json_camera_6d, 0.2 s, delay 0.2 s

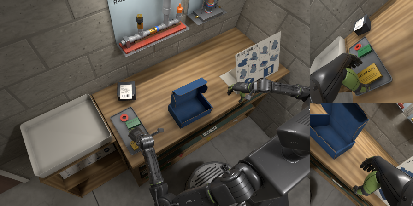R 497 -38 1272, 3 55 84, -67 -61 43, 62, tips 15 8 124, 21 85 125, 4 85 125, -13 86 122, -27 88 109. L -90 210 1203, 0 52 86, 57 70 -42, 71, tips 15 -4 124, 21 -90 126, 4 -90 125, -13 -90 122, -27 -91 109. Base. Camera 1990, 0 -51 -86
{"right": {"position": [0.497, -0.038, 1.272], "rotation": [-0.745, 0.570, -0.346, -0.666, -0.613, 0.425], "gripper": 0.062, "thumb": [0.015, 0.008, 0.124], "index": [0.021, 0.085, 0.125], "middle": [0.004, 0.085, 0.125], "ring": [-0.013, 0.086, 0.122], "little": [-0.027, 0.088, 0.109]}, "left": {"position": [-0.090, 0.210, 1.203], "rotation": [0.819, -0.492, 0.296, 0.574, 0.700, -0.424], "gripper": 0.071, "thumb": [0.015, -0.004, 0.124], "index": [0.021, -0.090, 0.126], "middle": [0.004, -0.090, 0.125], "ring": [-0.013, -0.090, 0.122], "little": [-0.027, -0.091, 0.109]}, "base": [0.000, 0.000, 0.000]}

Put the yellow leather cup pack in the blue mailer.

{"right": {"position": [0.496, -0.037, 1.272], "rotation": [-0.745, 0.570, -0.347, -0.666, -0.613, 0.425], "gripper": 0.062, "thumb": [0.015, 0.008, 0.124], "index": [0.021, 0.086, 0.125], "middle": [0.004, 0.085, 0.125], "ring": [-0.013, 0.086, 0.122], "little": [-0.027, 0.088, 0.109]}, "left": {"position": [-0.089, 0.230, 1.239], "rotation": [0.818, -0.492, 0.296, 0.575, 0.701, -0.422], "gripper": 0.065, "thumb": [0.015, -0.008, 0.124], "index": [0.021, -0.088, 0.126], "middle": [0.004, -0.088, 0.125], "ring": [-0.013, -0.088, 0.122], "little": [-0.027, -0.090, 0.109]}, "base": [0.000, 0.000, 0.000]}
